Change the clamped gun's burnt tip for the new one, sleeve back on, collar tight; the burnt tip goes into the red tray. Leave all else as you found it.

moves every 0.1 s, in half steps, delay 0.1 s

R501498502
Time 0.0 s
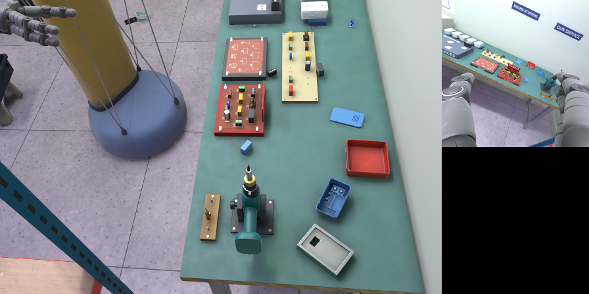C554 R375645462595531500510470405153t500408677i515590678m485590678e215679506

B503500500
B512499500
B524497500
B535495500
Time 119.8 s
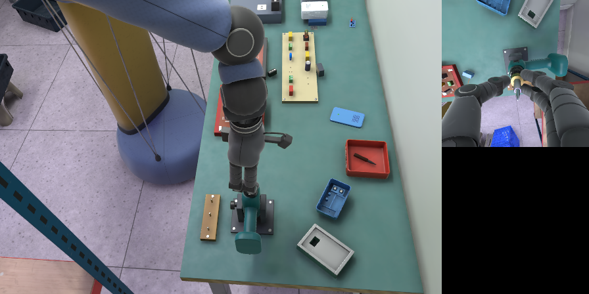C554 R492684365500600500475500403017t500480676i515519678m485520678e397546392

Rt500501500i500499499m500499500
R500496504500500500500t500506498i500495498m500497499
Rt500510496i500490497m500493497
R502496504500502500500t500508496i500491497m500493497
R502496504500514500500t500508497m500493498e499526489
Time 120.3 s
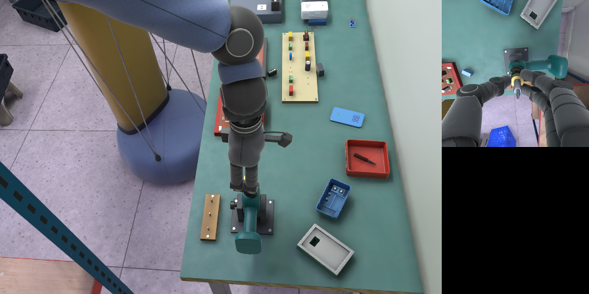C554 R492684365500600500476500403014t500482676i515518678m485518678e397546392

R501496502500534500500t500508497
R501496502500564500500t500510497i500490497m500492498
R504496503498588501500t500512495i500489496m500491497
R503496501498598501500t500513495
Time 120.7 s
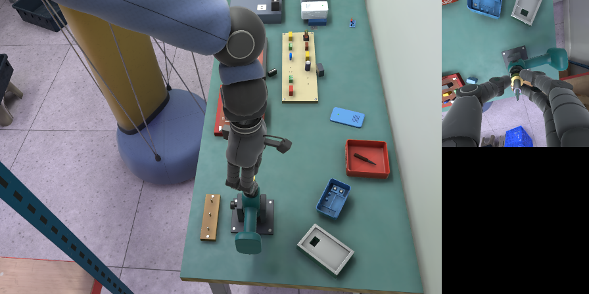C554 R492684365500600501451500413013t500482676i515517678m485517678e395551390

R503496501500600500500
R503498501500602500500t500512495e497532490
R502496499500602500500
R500496500498600501500
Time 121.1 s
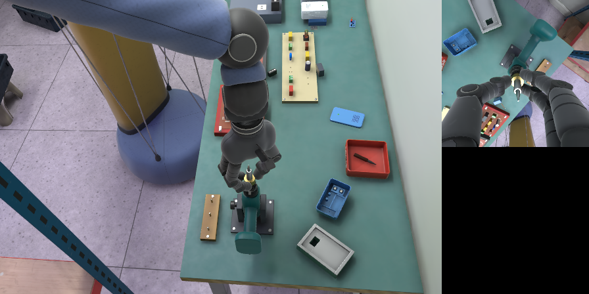C554 R493684365500600500405500469013t500483676i515517678m485517678e393557387

R500496500498600501500
R500496500498600501500
R500496500500600500500e496528493
R498496501500600500500
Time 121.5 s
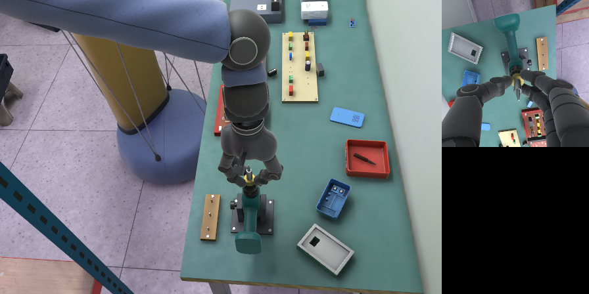C554 R493684364500600500410500543013t500483676i515518678m485517678e391564385

R498496501498600501500
R498496501498598501500e499528494
R496496502500596500500
R497496504500596500500e500522496
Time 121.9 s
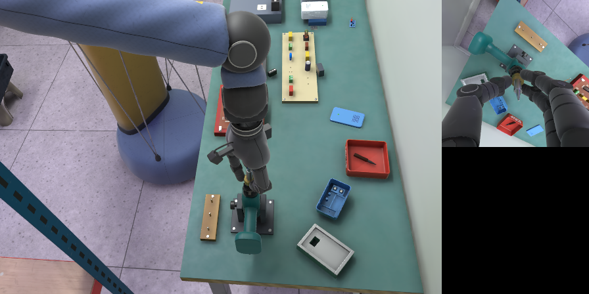C554 R492684363500600500463500593013t500483676i515518678m485517678e389569384

R497498504498596501500
R497496504498596501500
R497496506500596500500e500526496
R498498505500596500500
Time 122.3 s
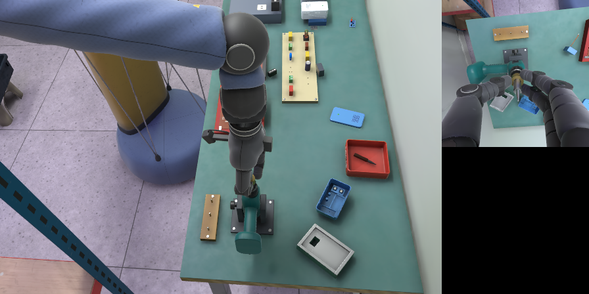C554 R491684363500600500534500594013t500482676i515518678m485517678e387573383

R498496505498596501500e501520497
R499496507498596501500
R499498507500598500500e504520498
R499496507500598500500
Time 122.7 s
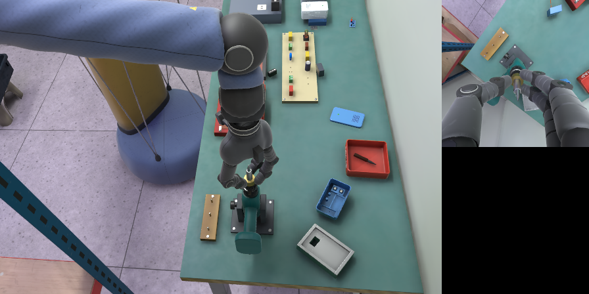C554 R491684364500600500588500548013t500482676i515517678m485517678e386577382

R499496507500596500500
R500496509500596500500e504520498
R502496508500596500500e509516500
R502496508498596501500e509518500
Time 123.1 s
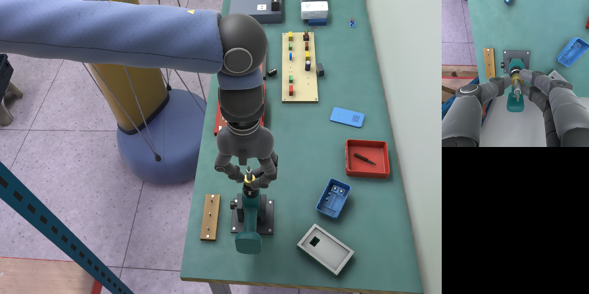C554 R491684364500600500597500477013t500482676i515517678m485516678e385581381

R502496508498596501500e509520500
R504498507500596500500e504512500
R504496507500586500500e508492502
R503496505500570500500e514468506
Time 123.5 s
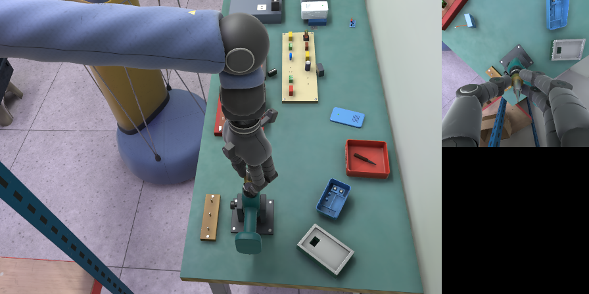C554 R491684365500600500565500424013t500482676i515517678m485517678e386583381

R503496505500544500500e507470505
R503496505500518500500
hold
R500496504
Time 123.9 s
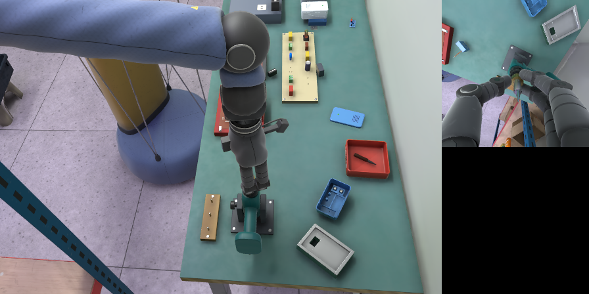C554 R491684365500600500525500403013t500482676i515517678m485517678e387578382

R499496503500500500500
hold
hold
hold
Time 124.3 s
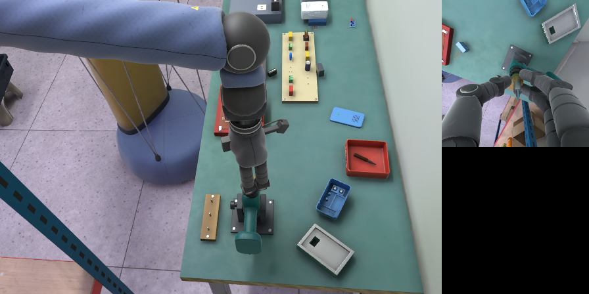C554 R491684365499600500525500403013t500482676i515517678m485517678e387578382

hold
R499496503500500500500
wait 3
R500496504500498500500t500508497i500494498m500494498
R501496506499494498500t500501500i500499500m500499500e505494502
R501496506499492498500t500499500i500501500m500501500e508490502
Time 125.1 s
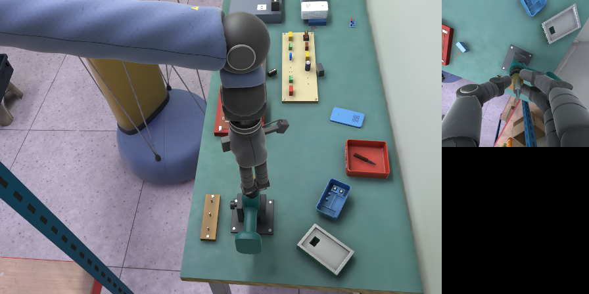C554 R491684365499600500525500403013t500482676i515517678m485517678e387578382

R500496504500488500500t500497500i500502500m500502500
R500498504500474500500t500496500i500503500m500503500
R499498503500454500500t500494500i500506500m500506500
R499496503502430499500t500495500i500506500m500507500e506488503
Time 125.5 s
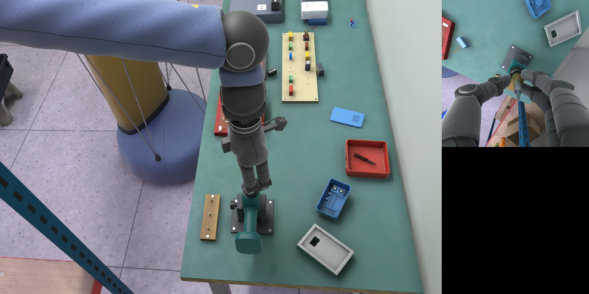C554 R491684365500600500536500407018t500479676i515520678m485520678e387576382

R498496501502414499500m500506500
R496496502500406500500t500498500m500502500
R496496500500406500500
R497496499500404500500e507482505
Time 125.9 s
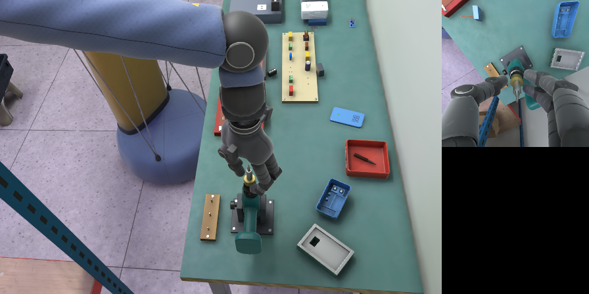C554 R491684365500600500583500444030t500474676i515525678m485526678e387572383

R497496499500402500500
R500496500500402500500
R500496500502402499500e510482506
R500496500502402499500
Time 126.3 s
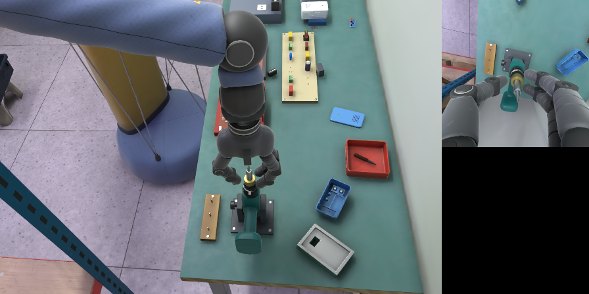C554 R491684364499600500599501513030t500473676i515526678m485526678e388568384

R500496500499400498500
R503496501499400498500e513482507
R501496502500402500500
R503494501500402500500e519478510
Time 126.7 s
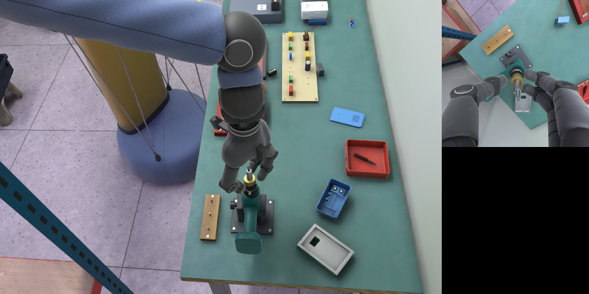C554 R491684364500600500564500577030t500473676i515526678m485526678e390563385

R501498502500402500500
R504496503499400498500e517476511
R504494503499400498500
R502494504500402500500
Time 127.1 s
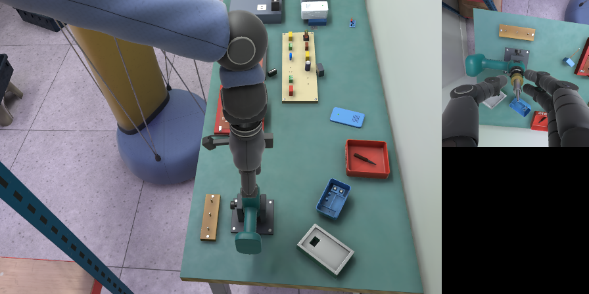C554 R492684363500600500494500600030t500473676i515526678m485526678e392557387

R502496504500402500500e520478512
R502498504502398499500
R500496504502396499500
R499496507500396500500e523474517
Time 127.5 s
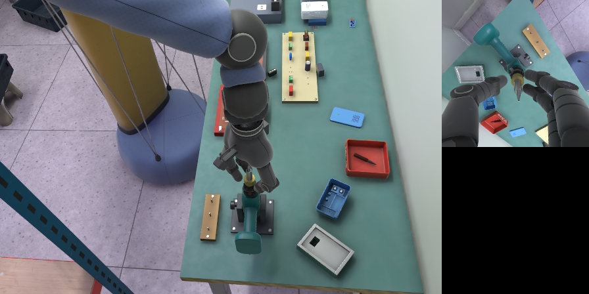C554 R493684364500600500428500569030t500473676i515526678m485526678e396551390

R499496507499398498500
R501494506499402498500
R498496505500404500500
R498496505500404500500
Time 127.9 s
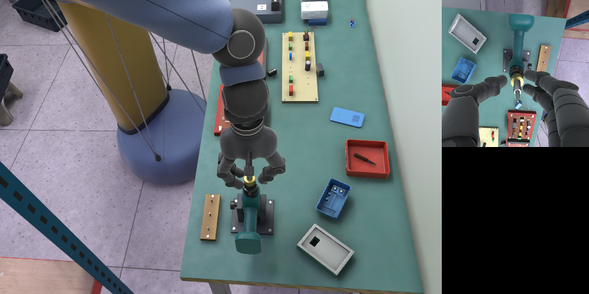C554 R493684364500600500400500499030t500473676i515526678m485526678e399544394

R498498505502406499500
R498496505502406499500t500504500i500495500m500495500
R496496505500406500500
R496496505499410498500t500504500i500495500m500495500e498516492
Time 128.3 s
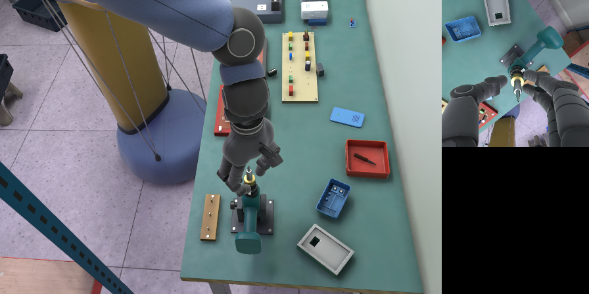C554 R493684365500600501425500434029t500474676i515525678m485525678e400543394

R498496505500424500500t500504500i500494500m500495500e492528486
R498498505500444500500t500504500i500495500m500495500e492530486
R499498503500470500500t500504500i500494500m500499500
Rt500504501i500500499
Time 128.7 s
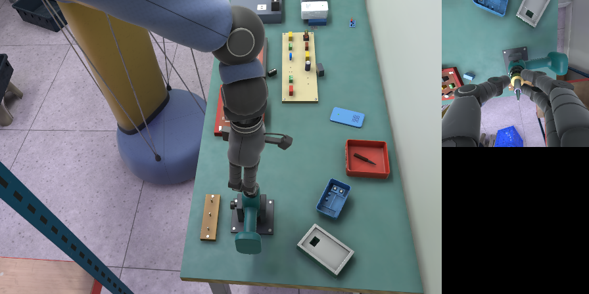C554 R492684365500600500472500404017t500479676i515519679m485519678e397546393

R500496504t500505498i500495498m500495498
Rt500514493i500488495m500487495
R499498503500504500500t500522489i500480492m500480492e501518493
R501496502500516500500t500523489i500479492m500479492e495530487
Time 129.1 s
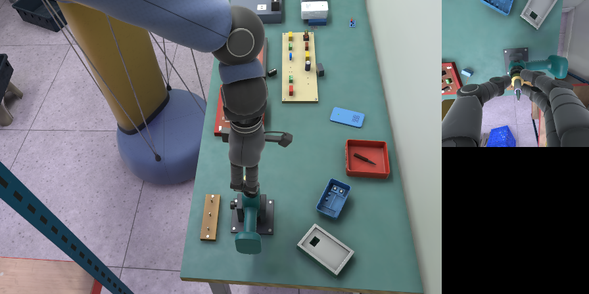C554 R492684365500600500476500403013t500482676i515518678m485518678e397546393

R501496502500532500500
R501496502500562500500i500483493
R502496504500588500500t500523489
R501496502500598500500
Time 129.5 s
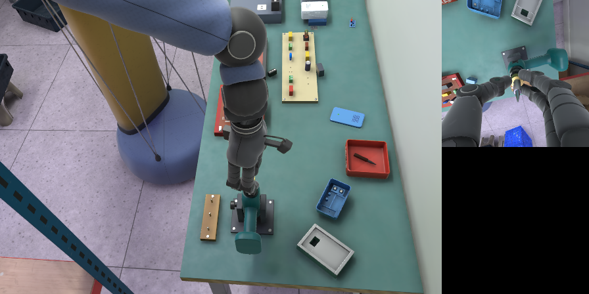C554 R492684365500600500452500412011t500483676i515515677m485517678e395551390

R503496501500598500500
R503496501498600501500e500532491
R501496502498600501500
R501496502500600500500
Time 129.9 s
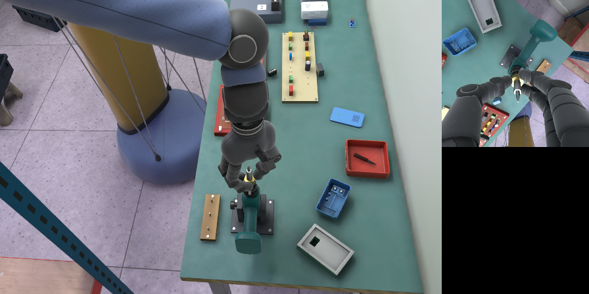C554 R493684365500600500409500459011t500483676i515515677m485517678e393558387

R500496500500600500500e495532491
R500496500500600500500
R501496502498598501500
R500498500498598501500e499526494
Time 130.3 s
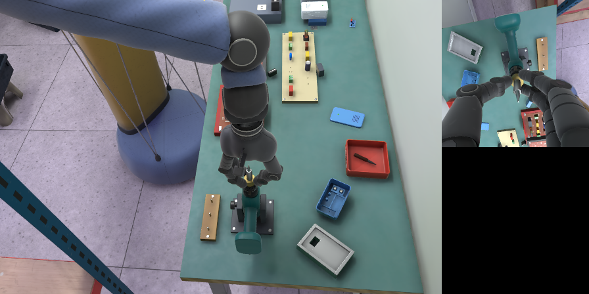C554 R492684364500600500406500533011t500483676i515515678m485517678e391564385

R498496501498600501500
R499496503498600501500
R499498503499600498500e496528493
R499496503499598498500
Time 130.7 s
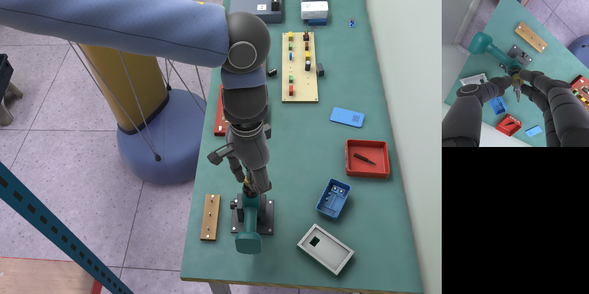C554 R492684363499600500462500592011t500483676i515515678m485517678e389569384

R497496504498598501500
R499498503498596501500
R500496504500594500500e501520497
R498496505500594500500
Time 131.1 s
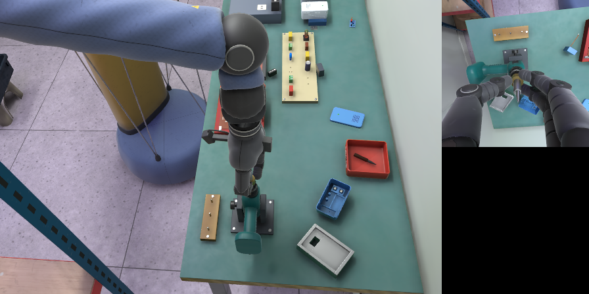C554 R491684363500600500534500594011t500483676i515515678m485517678e387574382

R500498504498596501500
R501496506498596501500e504520498
R501496506500596500500
R501496506500594500500
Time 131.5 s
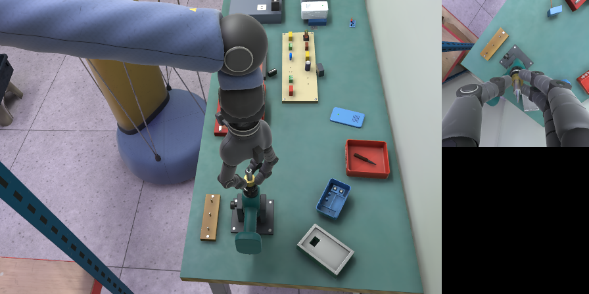C554 R491684364500600500587500549011t500483676i515515678m485517678e386577382

R501496506498594501500e506516499
R501498506498596501500
R501496506500596500500
R503496505500594500500e509518500
